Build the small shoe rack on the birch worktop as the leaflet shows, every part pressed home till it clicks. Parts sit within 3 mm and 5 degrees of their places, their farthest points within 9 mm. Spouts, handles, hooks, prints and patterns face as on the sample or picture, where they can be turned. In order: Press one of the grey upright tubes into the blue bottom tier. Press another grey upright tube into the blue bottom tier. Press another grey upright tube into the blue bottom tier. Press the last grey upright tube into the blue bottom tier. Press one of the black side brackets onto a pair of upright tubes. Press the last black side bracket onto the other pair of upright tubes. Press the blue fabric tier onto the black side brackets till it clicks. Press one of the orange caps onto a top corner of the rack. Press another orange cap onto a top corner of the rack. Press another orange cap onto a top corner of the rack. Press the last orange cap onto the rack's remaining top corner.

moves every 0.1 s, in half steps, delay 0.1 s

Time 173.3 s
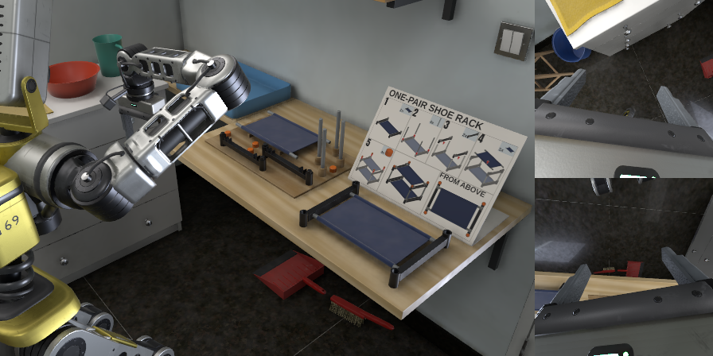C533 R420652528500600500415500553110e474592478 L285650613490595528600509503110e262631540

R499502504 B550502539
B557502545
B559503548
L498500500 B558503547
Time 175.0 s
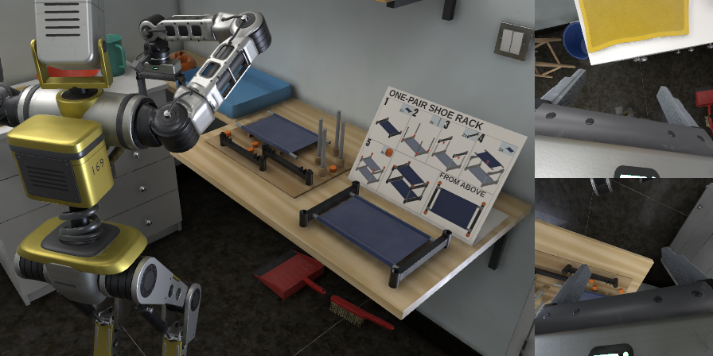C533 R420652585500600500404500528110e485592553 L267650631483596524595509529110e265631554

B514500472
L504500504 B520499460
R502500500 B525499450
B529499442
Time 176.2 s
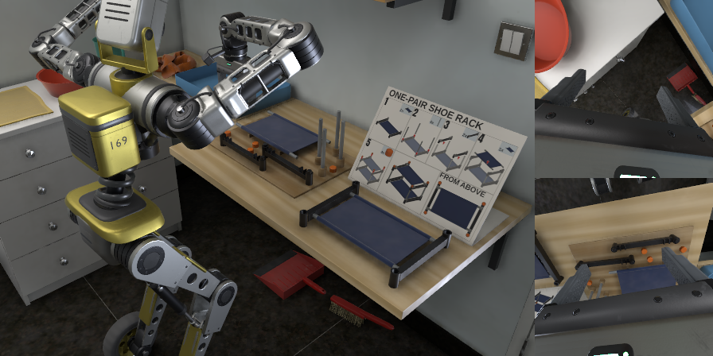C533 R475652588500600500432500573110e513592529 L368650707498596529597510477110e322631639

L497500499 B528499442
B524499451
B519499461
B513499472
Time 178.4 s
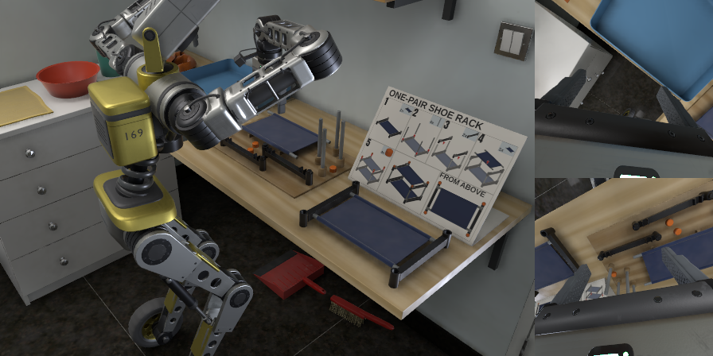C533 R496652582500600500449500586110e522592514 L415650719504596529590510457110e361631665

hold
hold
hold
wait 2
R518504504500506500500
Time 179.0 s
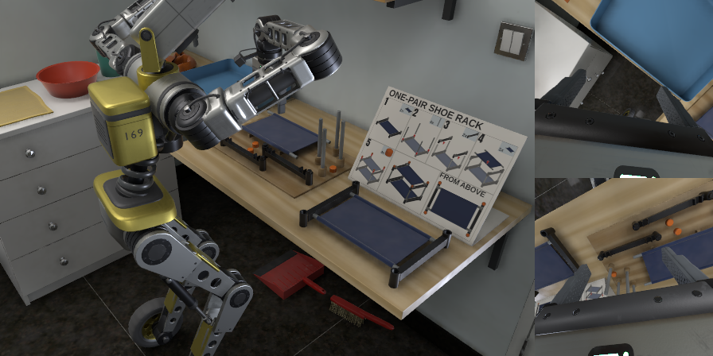C533 R496652582500600500449500586110e522592514 L415650719504596529590510457110e361631665

R538510509500512500500
R564516514500520500500
R584520518500528500477
R596522518500532500500
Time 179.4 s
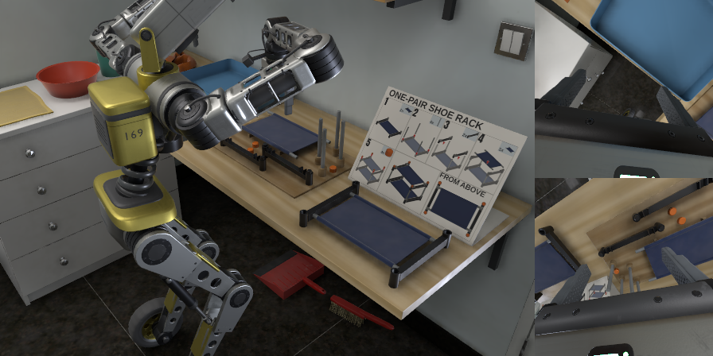C533 R504654583500600500457500590110e523594514 L415650719504596529590510457110e361631665

R600522520500534500460e508518510
R601522523500534498475e506516516
R601522523500534498482e505520524
R599522522500532498500e503524530
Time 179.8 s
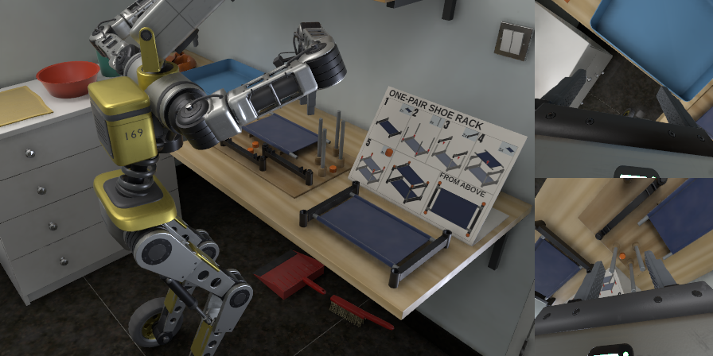C533 R526659588500600500481500598062e525599516 L415650719504595529590509457110e361631665

R594520520500530498500e501524534
R574516516500526500500
R554514513502518500500
R536516509502512498500
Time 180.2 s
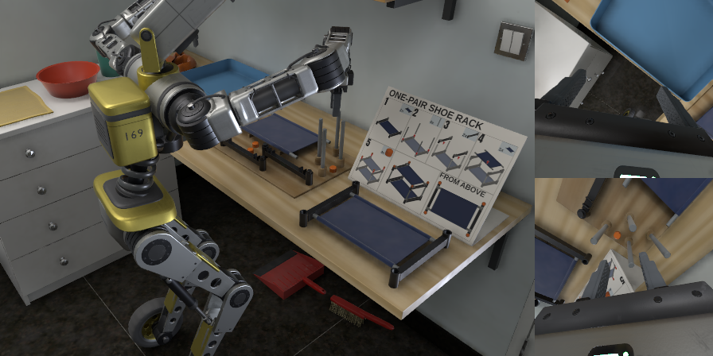C533 R545663592499600499504501600046e526604523 L415651719504596529590510457110e361631665

R524516507500510498500
R512508504
hold
R500500500
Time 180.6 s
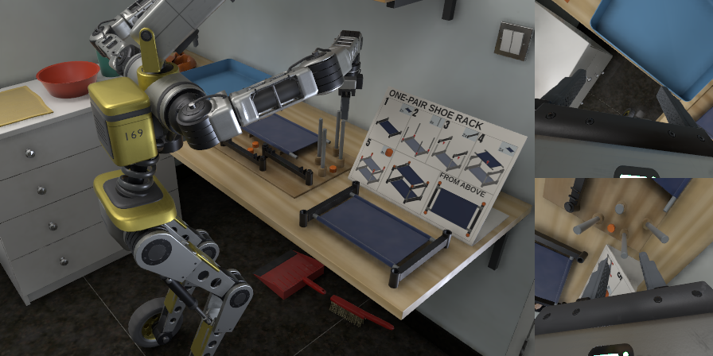C533 R551666593500600500511500599046e526607526 L415650719504596529590510457110e361631665

R500500500
R500502500
R500518500
R500536500
R500550500
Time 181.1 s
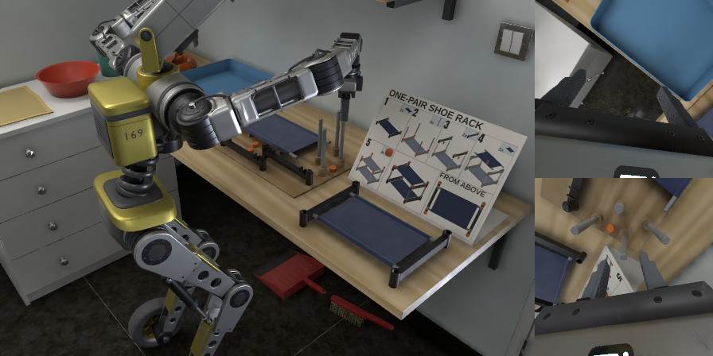C533 R551669593500600500511500599046e526608526 L415650719504596529590509457110e361631665

R500554502
R500548500
R498534500
R498516500
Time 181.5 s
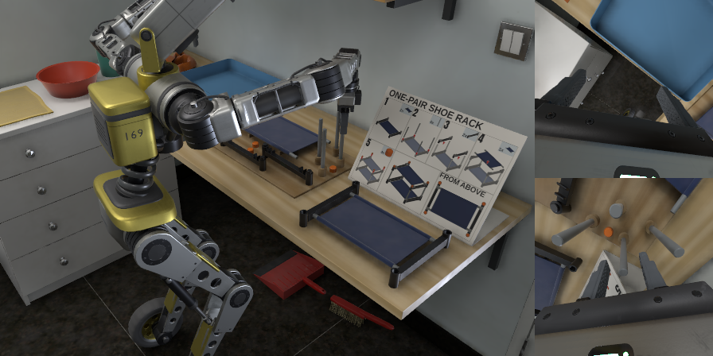C533 R551679593500600500511500599046e527613526 L415650719504596529590510457110e361631665

R500504500
hold
R500500500500500500460
R500500500500500500460
R500500500500500500460
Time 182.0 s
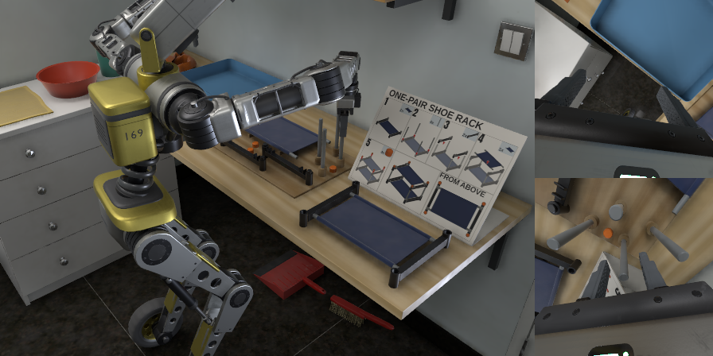C533 R551681593500600500511500599040e527614526 L415650719504596529590510457110e361631665

hold
hold
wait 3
R500484500
R500468500
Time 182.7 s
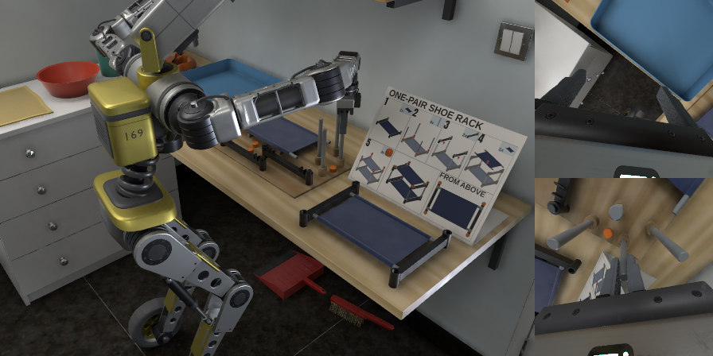C533 R551680593500600500511500599011e527614526 L415650719504596529590510457110e361631665

R500456500
R500450500
R500446500
R500446494500502500500e492468496
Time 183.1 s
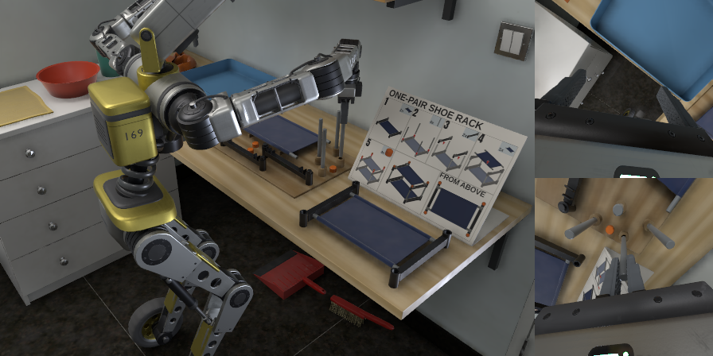C533 R551670593500600500511500599011e527610526 L415650719504596529590510457110e361631665

R505460466500504500500
R508476434500508500500
R510490412500510500500
R512498402500510500500
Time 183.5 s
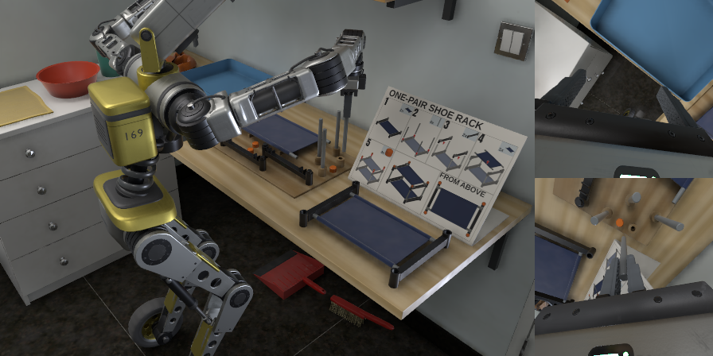C533 R552663584500600500515500599011e527604518 L415650719504596529590510457110e361631665

R512502398500512502500
R511502396500512502500
R511502396498510500500e488502410
R513502398498510500500e482504412
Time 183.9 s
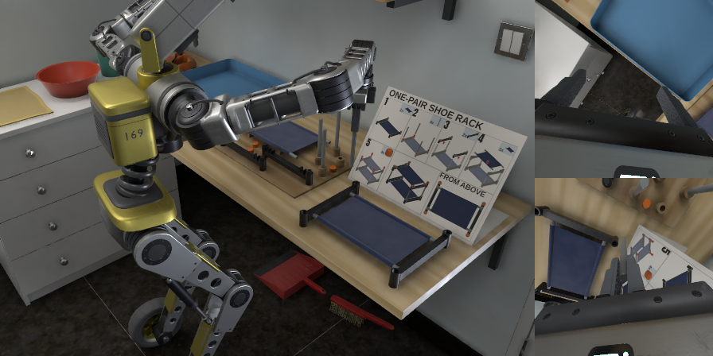C533 R555663561500600501524499597011e527604497 L415650719504596529590509457110e361631665

R512504398500512500500e480512415
R513504398500512500500e476516417
R511502398498510500500
R513502398498510500500
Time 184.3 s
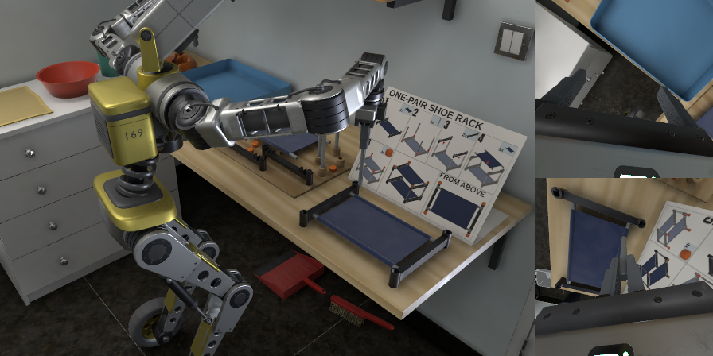C533 R558664538500600501532499595011e522607477 L415650719504596529590509457110e361631665

R512502398500512502500
R513500398500512500500
R511500398498512500500
R511500398498510500500
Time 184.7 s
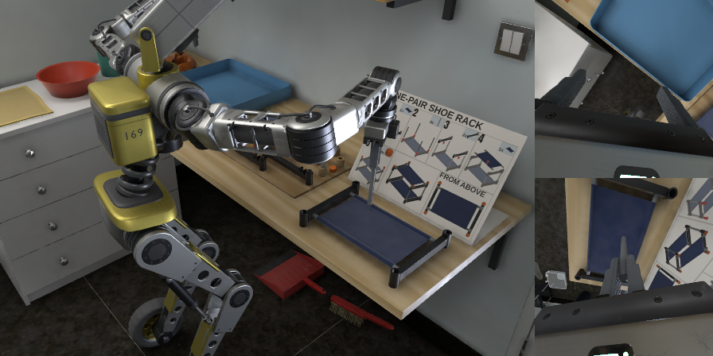C533 R560664516500600501540499592011e515613462 L415650719504596529590509457110e361631665

R512500398500510500500
R513500398500512500500
R513500398498512500500
R513500398498510500500
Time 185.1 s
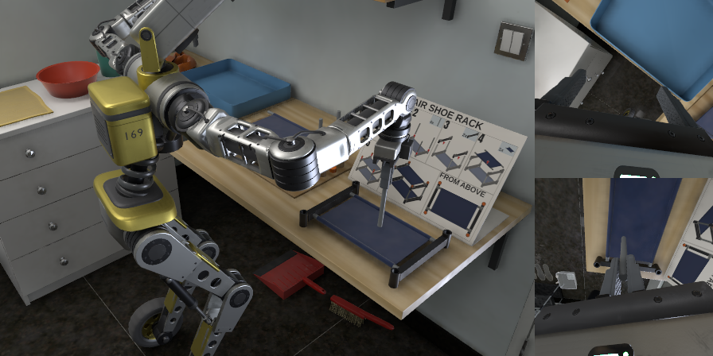C533 R563664493500600501547499588011e507620451 L415650719504596529590509457110e361631665

R512502400498510500500
R510502406498510500500
R508502426500508500500
R505504446500506500500
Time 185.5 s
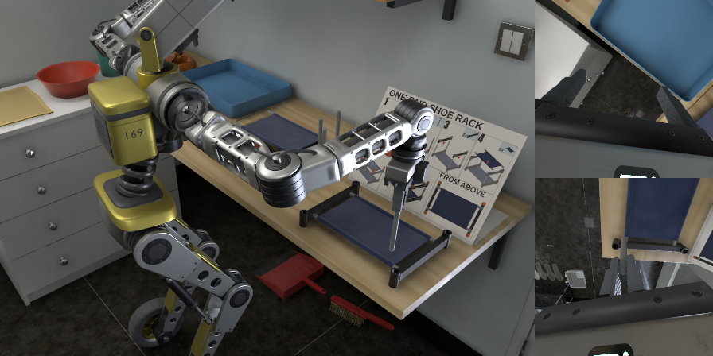C533 R565664472500600500554500584011e500626446 L415650719504596529590509457110e361631665

R505506462498506500500
R503508474
R502506486
hold
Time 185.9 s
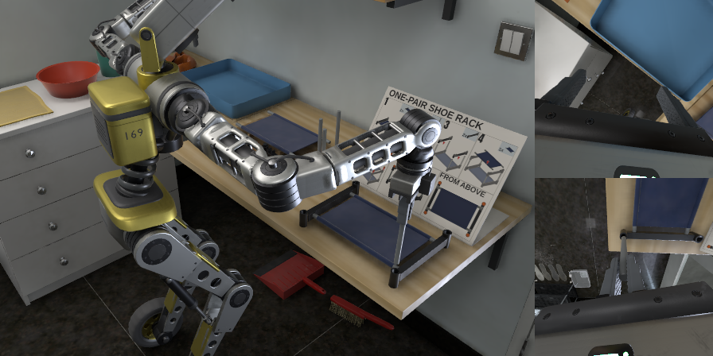C533 R566666464500600500557500582011e499627444 L415650719504596529590509457110e361631665

hold
hold
R500510502
R500520502
R500522500
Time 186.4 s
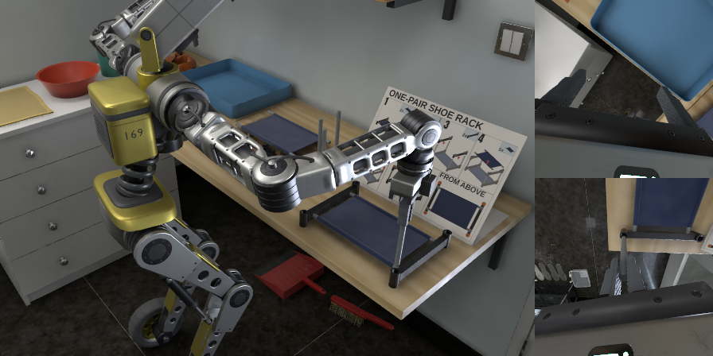C533 R566667464500600500557500582011e499628444 L415650719504596529590510457110e361631665

R500520500
R500518500
R500516500
R500520500
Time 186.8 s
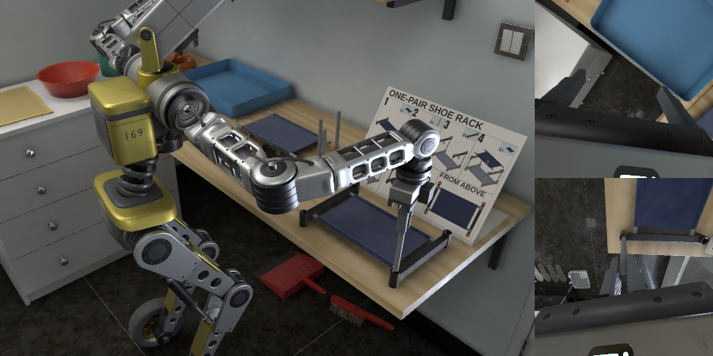C533 R566671464500600500557500582011e498628444 L415650719504596529590510457110e361631665

R500526500
R500526500
R500522500
R500514500
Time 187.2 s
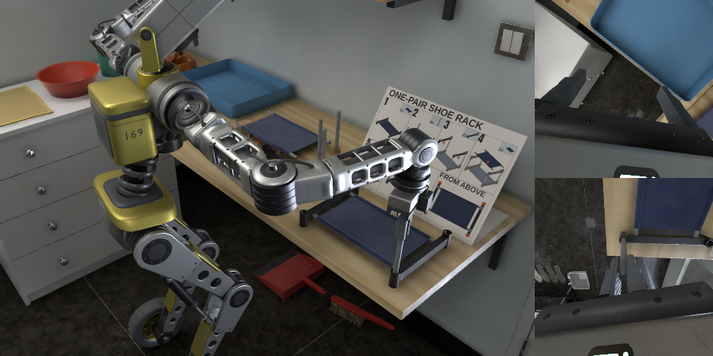C533 R566676464500600500557500582011e497629443 L415650719504596529590510457110e361631665

hold
hold
R500512500
R500520500
R500528498
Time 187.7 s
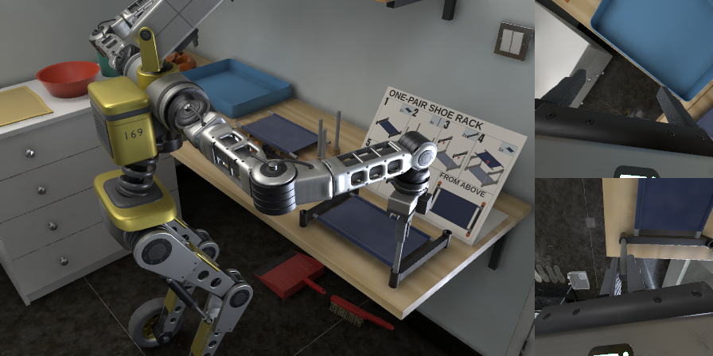C533 R566677464500600499557500582011e497629443 L415651720504596529590509457110e361631665

R500534498502500500500
R500534498
R500534498
hold
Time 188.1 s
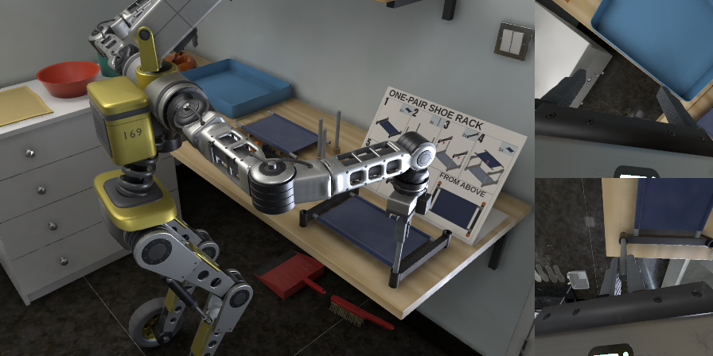C533 R566678464501600499557500582011e497629443 L415651720504596529590509457110e361631665

hold
R500526498
R500518498
R500510500
R500504500502500500519
R500502500
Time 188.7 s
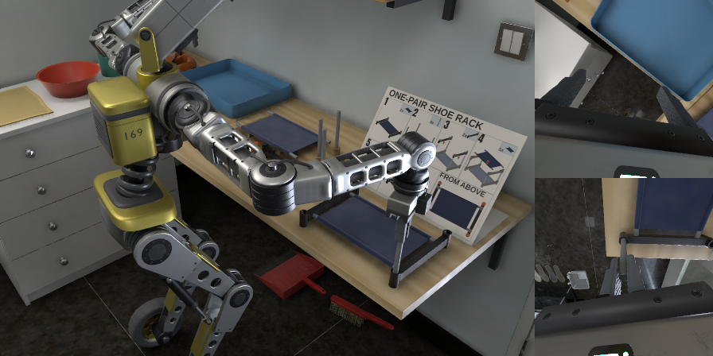C533 R566678464501600499557500582011e497629443 L415651720504596529590509457110e361631665

R500496500
R500478500
R500462500
R500444502
